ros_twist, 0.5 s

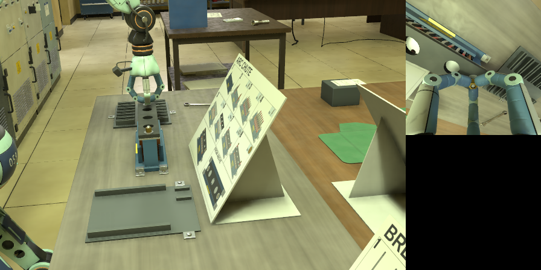R 453 103 106, 0 0 -100, -3 100 0, 8, tips 0 -13 131, 12 4 131, -10 6 131. Base. Camera 448 -1238 530, 12 92 -37, 99 -14 -3

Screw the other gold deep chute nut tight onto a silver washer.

twist: {linear: {x: -0.001, y: 0.000, z: 0.000}, angular: {x: 0.01, y: -0.01, z: -2.12}}
gripper: {position: 0.000}
thumb: {thumb_x: 0.000, thumb_y: 0.000, thumb_z: 0.000}
index: {index_x: 0.000, index_y: 0.003, index_z: 0.001}
middle: {middle_x: -0.002, middle_y: -0.002, middle_z: 0.002}
cmd_vel: {linear: {x: 0.000, y: 0.000}, angular: {z: 0.000}}
